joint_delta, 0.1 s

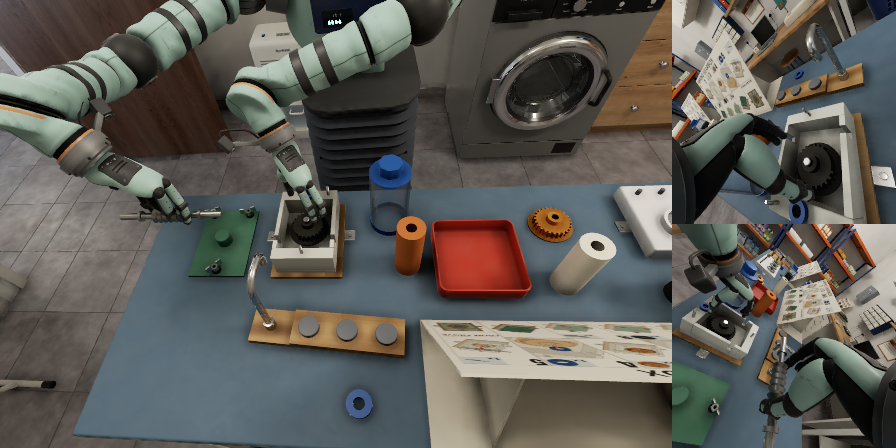R joints 74 54 -31 59 131 -108 -17, 617 -289 212, 0 0 -100, 36 93 0, 31, tips 12 10 105, 12 69 105, 5 38 53. L joints 108 1 -91 60 110 -115 161, 517 -114 102, 0 0 -100, -76 -65 0, 69, tips 12 1 105, 18 -80 106, 3 -80 105. Torso joints 225. Base. Camera 940 8 601, -59 -9 -80, -2 99 -10

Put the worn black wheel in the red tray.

R501500500501500500501485t501511499i501489499m500500500 L500486499465513491505499t500500500i500500500m500500500 B500500500
